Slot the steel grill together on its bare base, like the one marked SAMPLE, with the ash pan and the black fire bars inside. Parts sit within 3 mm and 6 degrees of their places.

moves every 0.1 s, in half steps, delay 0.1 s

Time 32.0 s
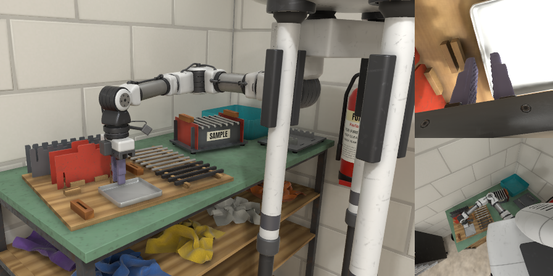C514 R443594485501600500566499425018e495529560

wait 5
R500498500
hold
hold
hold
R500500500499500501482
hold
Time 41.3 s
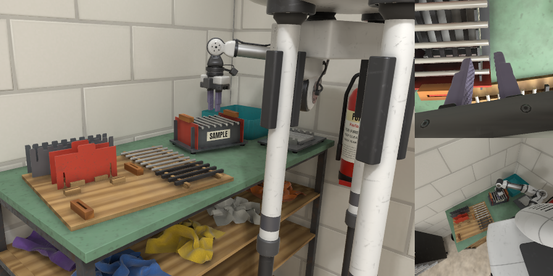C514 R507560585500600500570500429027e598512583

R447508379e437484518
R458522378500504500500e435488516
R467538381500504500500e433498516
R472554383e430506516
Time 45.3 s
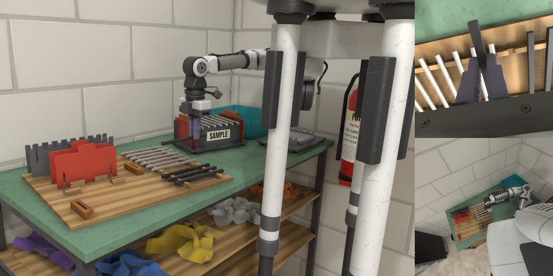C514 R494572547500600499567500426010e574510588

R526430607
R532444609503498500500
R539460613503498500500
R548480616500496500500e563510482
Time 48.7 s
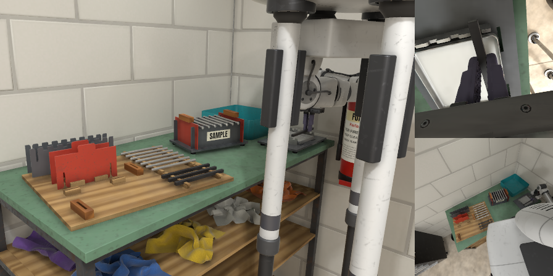C514 R608587624500600500576500435010e644533541

R500514500
R500512500
R500508500
R500502500
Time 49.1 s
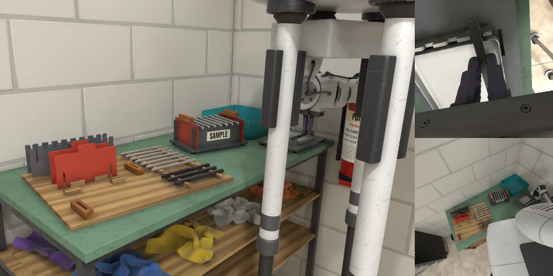C514 R608590624500600500576500435010e644534541

hold
hold
R500502500500500500510
R500502500500500500506
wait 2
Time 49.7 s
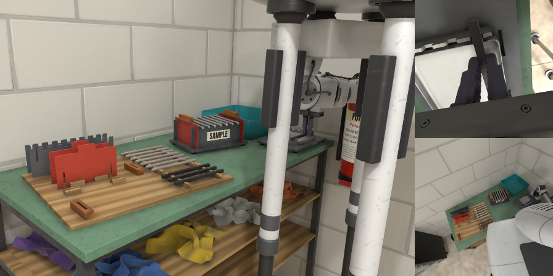C514 R608590624500600500576500435011e644534541

hold
hold
R500486500
R499462499
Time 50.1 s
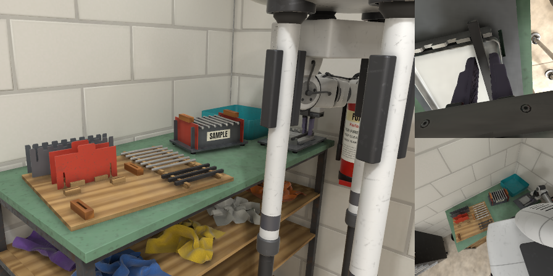C514 R608590624500600500576500435016e644535541

R484444502500500500511
R459440503500502500500e491466522
R427448508e483466539
R396458509e471474552
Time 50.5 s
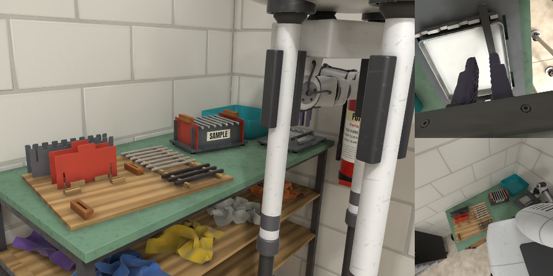C514 R601578625500600500576500435016e643528545

R376464510500502500500e462480563
R371462505e457478564
R374460500500502500500e454474561
R374456494500502500500e448472561
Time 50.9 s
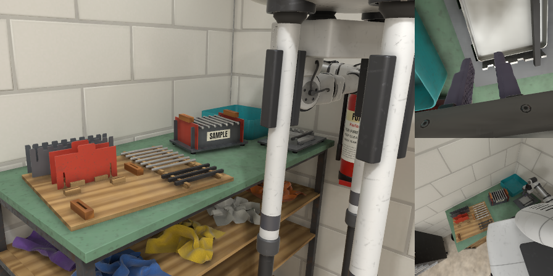C514 R578572626500600500575500434027e636525554

R374452491499504501500e443470561
R375452487e440470559
R378462478500502500500e438474554
R375478470500502500500e435480552
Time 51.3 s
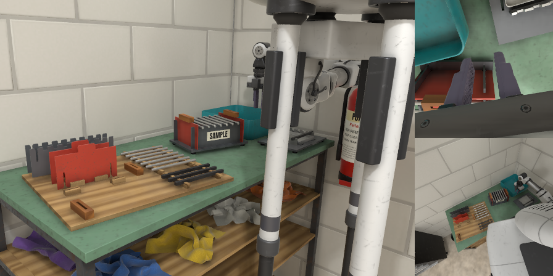C514 R553562623500600500574500432027e625519566

R374492459500504500500e436490547
R378498449e438494543
R383498437501502501500e436492539
R389500429500504503500e437492535
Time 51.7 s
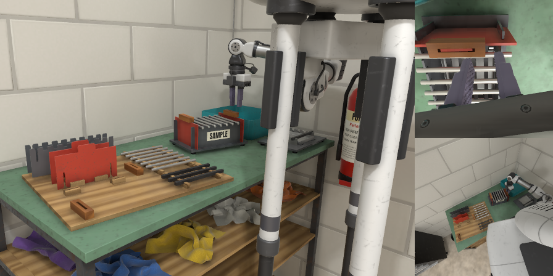C514 R528560614500600500572500431027e611516576

R396500418499504501500e437492532
R404500410e434490529
R413500399500502500500e436488525
R423500392500504500500e440486520
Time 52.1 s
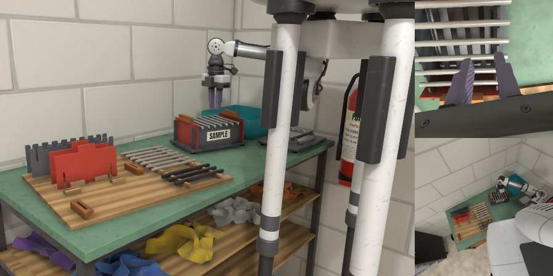C514 R507560596500600500571500429027e598513583

R433500385e440484517
R441500379499504501500e440484515
R451506377e437484512
R459516377e435488511
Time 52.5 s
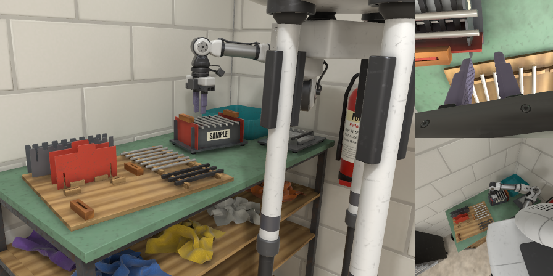C514 R493560569500600500569500427027e582509587

R469530378500502500500e432496511
R478544378500504500500e431500509
R483550377e424506508
R486552377499502501500e417504504
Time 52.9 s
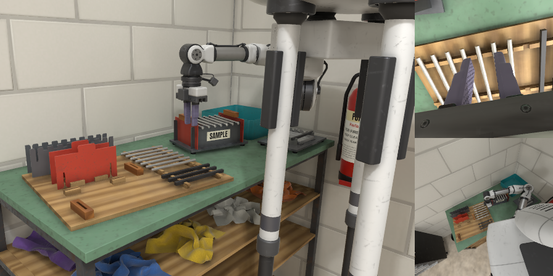C514 R488568544500600501567501426027e567508589

R492550377e408504499
R496550376497502500500e395508492
R498542388e398508486
R499534408
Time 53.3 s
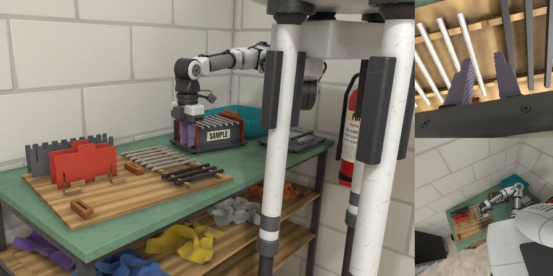C514 R488577521500600500567500425027e552509588

R499522439
R500510470
hold
R500500500500500500500
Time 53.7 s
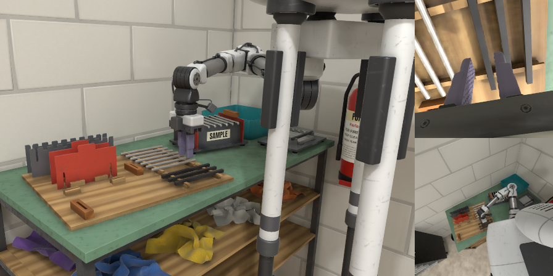C514 R488581511500600500566500425027e538510586

hold
hold
R499520501
R499538501
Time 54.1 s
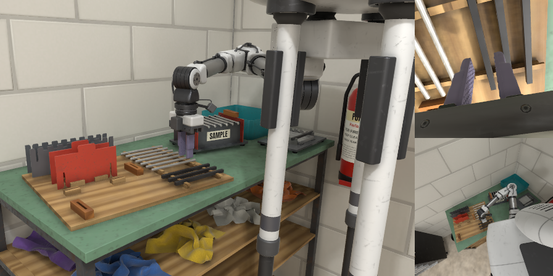C514 R488581511500600500566500425027e538510586

R500550500
R500548500
R500540500e494514503
R500528500
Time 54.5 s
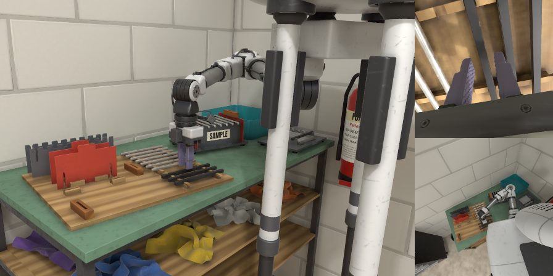C514 R488591511500600500566500425027e537515586

R500514500
hold
hold
R500500500500500500474
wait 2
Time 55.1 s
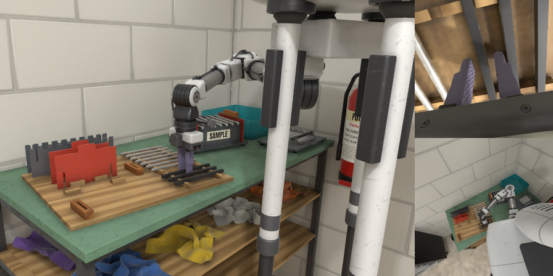C514 R488594511500600500566500425026e536516586

hold
hold
hold
R500496500
R500480500
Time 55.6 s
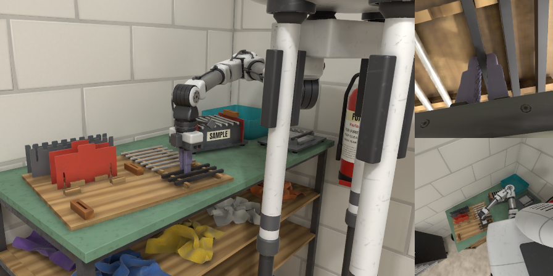C514 R488594511500600500566500425010e536516586

R500460503
R500448514
R500446530
R496448565
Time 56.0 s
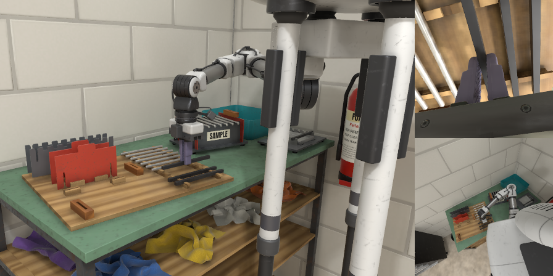C514 R488586513500600500566500425010e538513586

R496448595500498500500e592478513
R497446615e605478511
R501444616500498500500e593484503
R504440616e588488500
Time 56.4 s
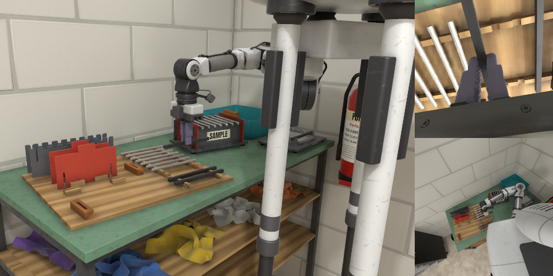C514 R487575532500600499567500426010e555509589

R508438614503496500500e578488496
R514438617e568488492
R521444615e563492491
R529464618500498500500e568506492
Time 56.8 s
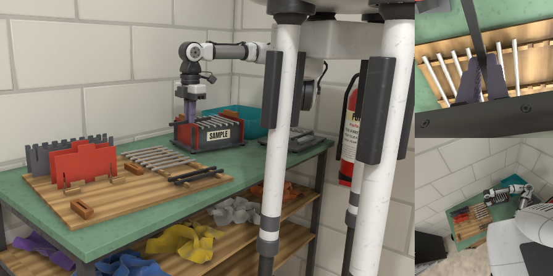C514 R488563556500600500569500427010e572507588

R539486622500496500500e566514491
R548498622500496500500e565518489
R557500617e563512485
R567500612501498499500e562514484
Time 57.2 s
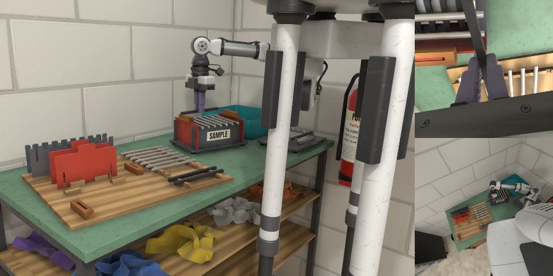C514 R496559580500600499570500429010e585509586

R576500607501496499500e562514481
R585500599e562514478
R592500592501496501500e567512472
R600500583e567514470
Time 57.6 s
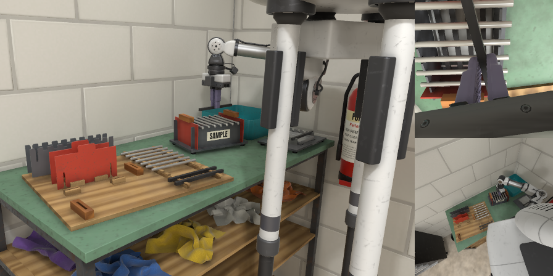C514 R512560602500600499572500430010e598512583

R607500573501496499500e564510467
R614500563e567508461
R618498556501496499500e562508460
R623498547e565510454
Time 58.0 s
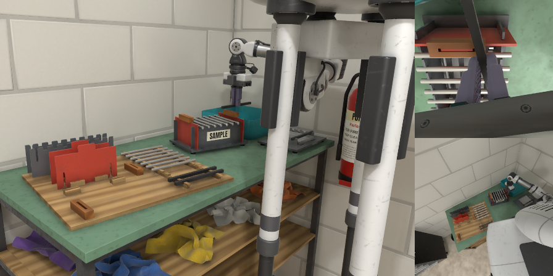C514 R534560617500600500573500432010e612515576

R624500540500498500500e561508453
R624510534500498500500e555510453
R621522529e552518453
R614548522500498500500e548530455
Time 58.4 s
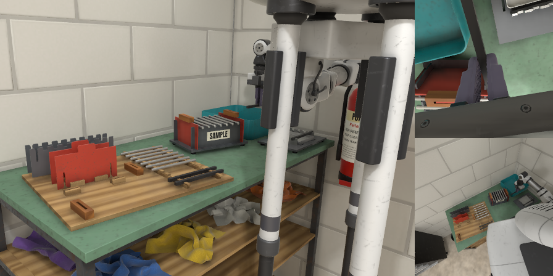C514 R562562626500600500575500434010e627518564

R602572514500498500500e544540456
R591586511e536548462
R580584509501498499500e530542465
R554572507
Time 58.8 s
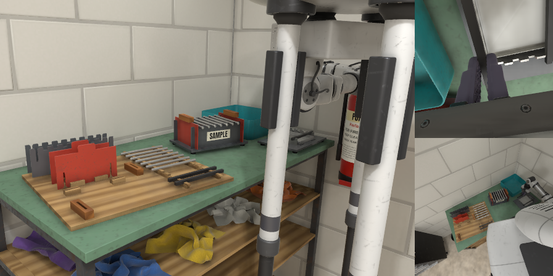C514 R581578629500600500576500435010e635527556

R527556503
R507530501
hold
hold
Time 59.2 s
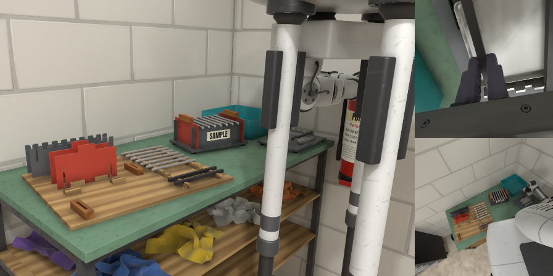C514 R585586630500600500576500435010e636531554

hold
hold
R500506500
R500512500
R500516500
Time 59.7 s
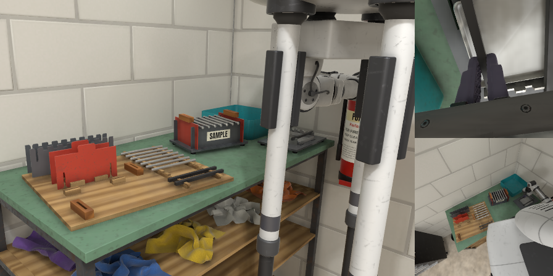C514 R585586629500600500576500435010e636531554

R500514500
R500514500
R500512500
R500508500
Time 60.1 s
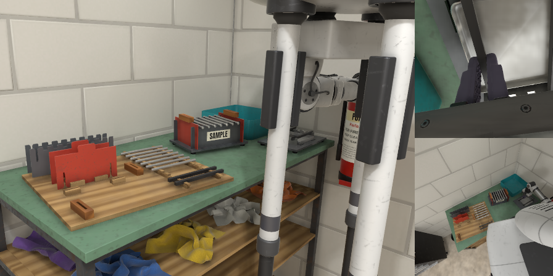C514 R585589629500600500576500435010e636533554

hold
hold
R500502500500500500510
R500502500500500500506
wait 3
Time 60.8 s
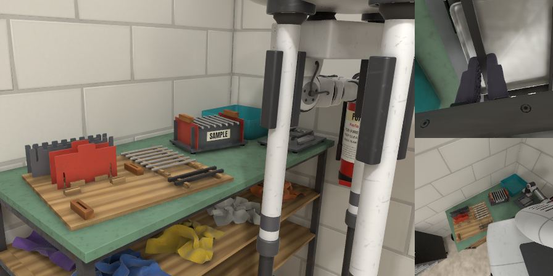C514 R585590629500600500576500435014e636534554

hold
R500486500
R500462500
R487444499500500500511e497468506
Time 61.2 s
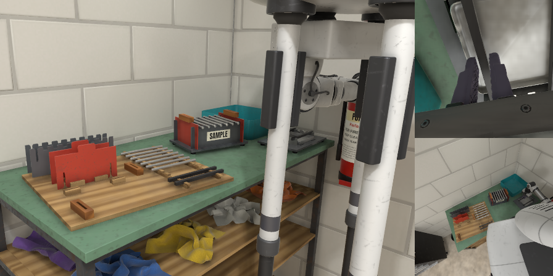C514 R585589630500600500576500435016e636534554

R465436497e489460517
R432438494e476466532
R401446492500502500500e463470545
R385450488e454472552
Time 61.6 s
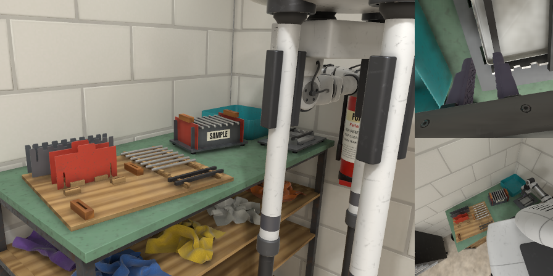C514 R573575628500600500576500435027e632526560

R381446484500502500500e447466554
R382446480e442468553
R382446477500502500500e439468550
R380456470e434472550
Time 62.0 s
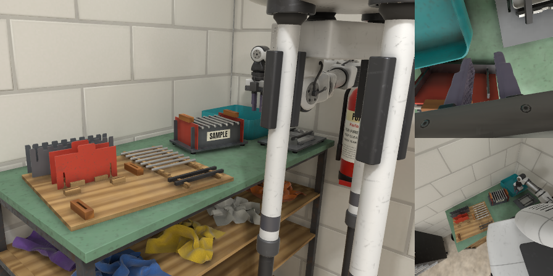C514 R549564624500600500575500434027e621519570

R379472463499504501500e435482546
R377488456e431486545
R380498450500504500500e428490542
R383500440e426488538
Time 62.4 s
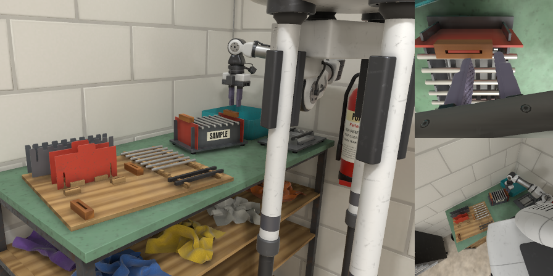C514 R527560616500600500573500432027e610516577

R387500430500502500500e427492533
R396500421499502501500e430488528
R401500413500504503500
R411500405
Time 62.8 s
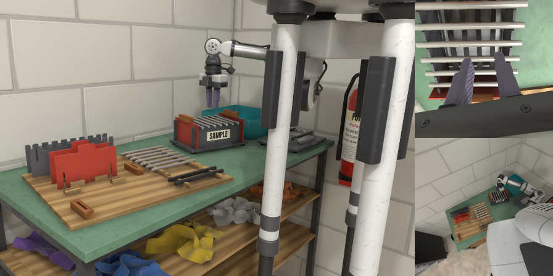C514 R502560599500600500572500430027e591513585

R419500396500504500500e431490518
R429500389e433484513
R440500383e435484511
R452508378499502501500e441490508
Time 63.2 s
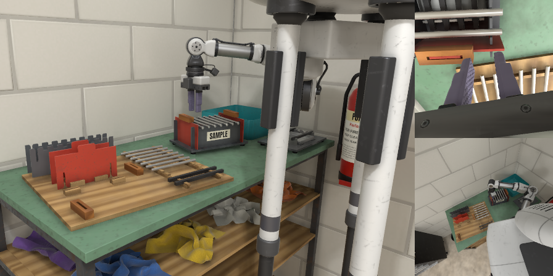C514 R488560576500600500570500429027e577510588

R465524377499504501500e442496506
R476536376e444500505
R482540376500502500500
R488540376500504500500
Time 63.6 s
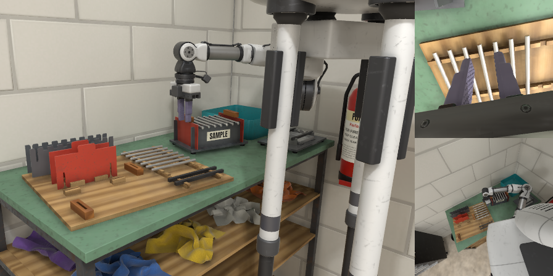C514 R482566551500600501569500428027e565509589

R495540374e426504499
R500538374e422500495
R506536374497502500500e415500489
R512536374e407500482
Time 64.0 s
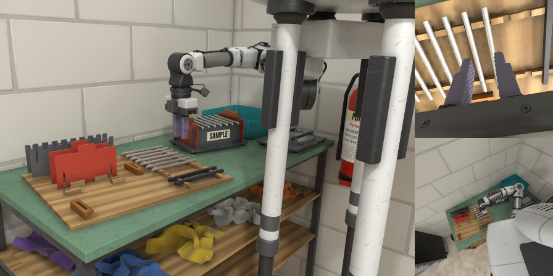C514 R482573528500600501568500426027e553510588

R516536375499502501500
R516530386500502500500
R514522409
R509514440
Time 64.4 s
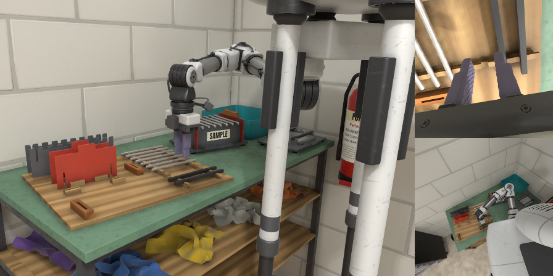C514 R486580502500600500567500425027e528510582

R505508474
hold
hold
hold
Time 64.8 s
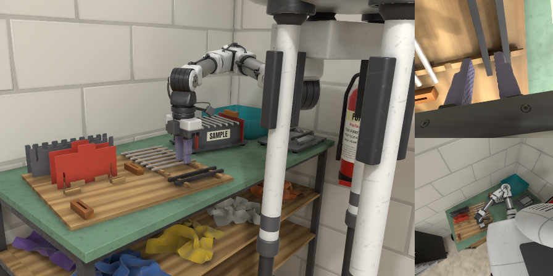C514 R487581499500600500566500425027e525511580

R499518499
R499538499
R500550500e492518500
R499546501
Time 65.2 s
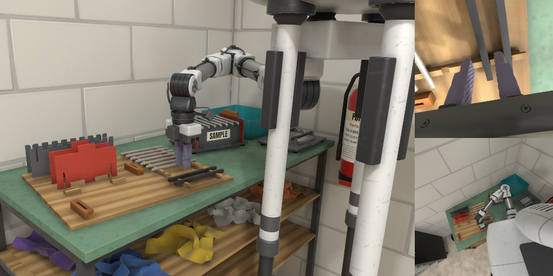C514 R487588499500600500566500425027e524514580

R499538501
R500528500
R500516500
hold
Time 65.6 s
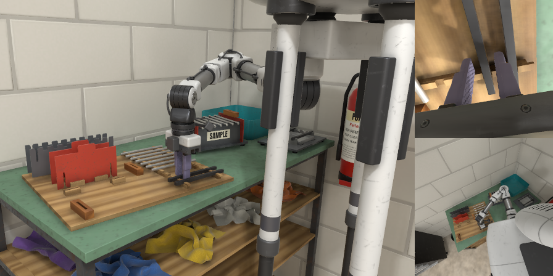C514 R487593499500600500566500425027e523516580

hold
hold
R500500500499500501474
hold
hold
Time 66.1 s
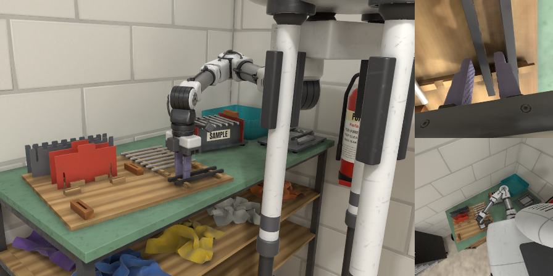C514 R487594499500600499566500425027e523517580

hold
hold
hold
R500488500
R501470501
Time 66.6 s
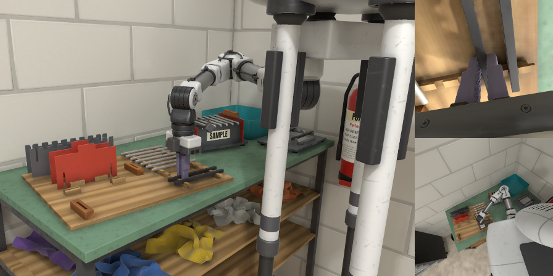C514 R487594499500600499567500425010e523517581

R499454510
R496448521
R492448547e551468515
R488452582501500499500
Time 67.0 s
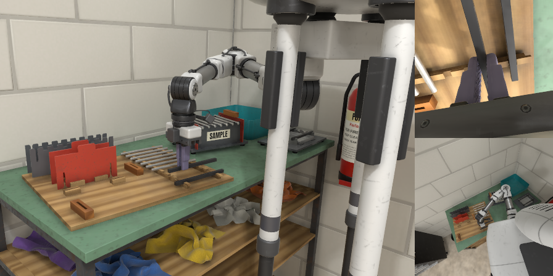C514 R486586501499600499567500425010e527513582

R486454608501498499500
R487454619
R488450621e598488518
R492446619500498500500e588486509
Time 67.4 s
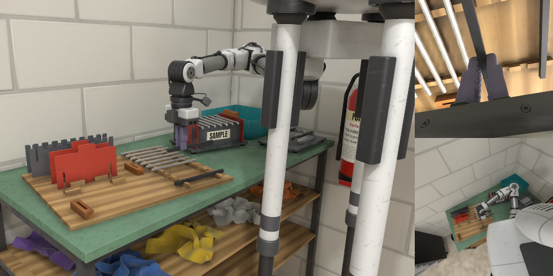C514 R483575524500600499567500426010e550509588

R497442618e581486505
R501440619503498500500e568490501
R508448620503498500500e565490498
R515464621
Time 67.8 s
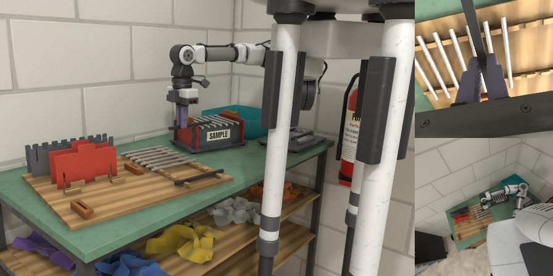C514 R482563548500600500568500427010e565507589

R527480624501498499500
R535492623501496499500
R546498623e566514494
R556500618500496500500e568510489
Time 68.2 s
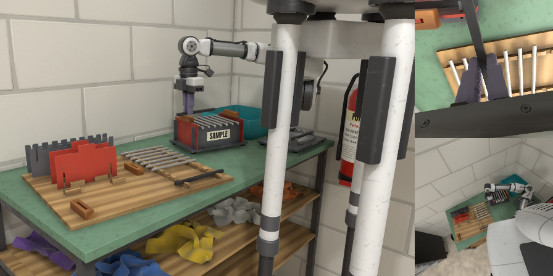C514 R486560570500600500570500428010e575510588

R570500610e572510485
R582500599503496500500e579514481
R595500589e580514476
R604500579501496499500e583510471
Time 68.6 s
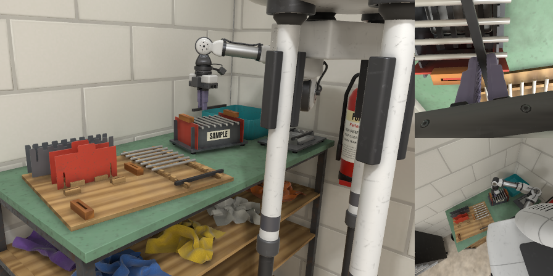C514 R500560593500600500571500430010e590512586

R612498567e582510465
R618498556e582510459
R623500544500498500500e582512454
R626500536500496500500e583510446
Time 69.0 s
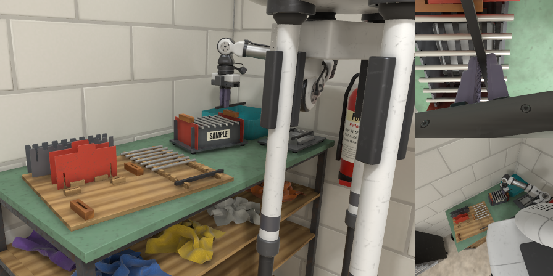C514 R522560608500600500573500431010e607515579

R628502527e579510442
R628504519501498499500e577512438
R625520513501498499500e573520434
R619542505e567532434
